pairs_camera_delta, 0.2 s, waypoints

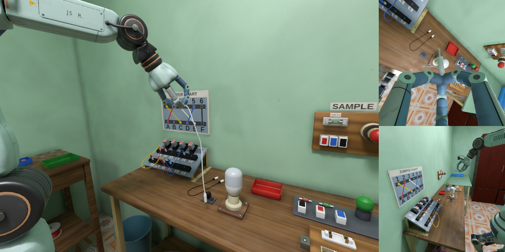R -21 -67 569, 54 72 43, 78 -24 -57, 0, tips 0 -5 133, 6 4 134, -6 3 133. Base. Camera 418, -5 -98 -19

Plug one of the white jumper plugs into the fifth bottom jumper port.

position x=-47 y=-3 z=+23 rotation rx=-2.9 ry=-1.5 rz=+0.6 grip=+25 thumb thumb_x=+0 thumb_y=+21 thumb_z=-20 index index_x=-27 index_y=-16 index_z=-31 middle middle_x=+26 middle_y=-15 middle_z=-30 | base forward=+0 left=+0 turn_left=+0.0
